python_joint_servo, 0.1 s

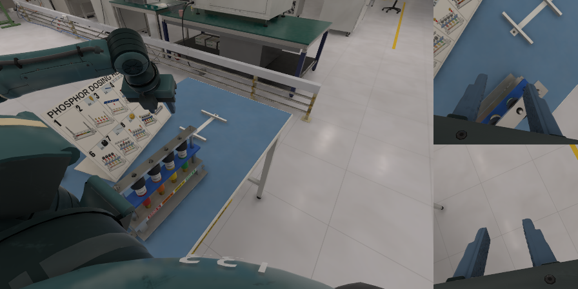R joints 91 89 -85 125 71 -74 -132, 432 -398 304, 49 -9 -86, -18 -98 0, 42. L joints 98 95 -94 128 67 -82 -112, 387 446 287, 39 25 -89, 56 -83 2, 47. Torso joints 479. Base. Head 36 45. Camera 95 48 610, 58 42 -70, 59 -81 0
right.servo_j([1.589, 1.555, -1.482, 2.177, 1.248, -1.295, -2.303])
right.gripper.move(0.042)
left.servo_j([1.704, 1.661, -1.634, 2.232, 1.165, -1.428, -1.949])
left.gripper.move(0.047)
torso.move(0.479)
base.move(0.000, 0.000, 0.000)
head.move(0.629, 0.778)

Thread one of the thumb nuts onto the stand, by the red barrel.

left.servo_j([1.671, 1.718, -1.628, 2.230, 1.154, -1.531, -1.711])
